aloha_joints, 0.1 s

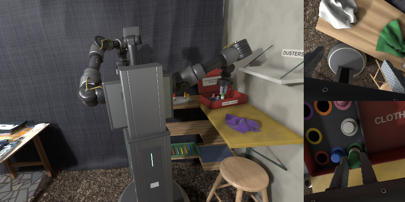R joints 37 123 -56 105 -62 22 89, 220 -701 117, 14 0 -99, -3 -100 0, 21. L joints 134 -8 -123 64 -77 56 156, 554 24 294, 0 0 -100, 0 -100 0, 110. Torso joints 596. Base. Camera -803 112 548, 91 -20 -36, -25 -97 -8
[2.347, -0.144, -2.143, 1.121, -1.345, 0.977, 2.717, 1.00, 0.652, 2.145, -0.978, 1.833, -1.075, 0.376, 1.550, 0.20, 0.596, 0.000, 0.000, 0.000]

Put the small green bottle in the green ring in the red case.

[2.347, -0.143, -2.141, 1.123, -1.345, 0.976, 2.717, 1.00, 0.669, 2.130, -1.019, 1.842, -1.052, 0.347, 1.555, 0.12, 0.596, 0.000, 0.000, 0.000]
